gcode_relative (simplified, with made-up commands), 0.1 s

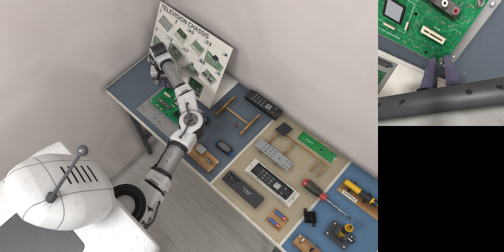R 740 412 30, -1 0 -100, -68 73 0, 14. Base. Camera 245 -395 1282, 28 41 -87, 70 -71 -10

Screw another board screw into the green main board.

G91 G1 X0.1 Y0.0 Z0.0 A0.0 B0.3 C1.1 S0.0
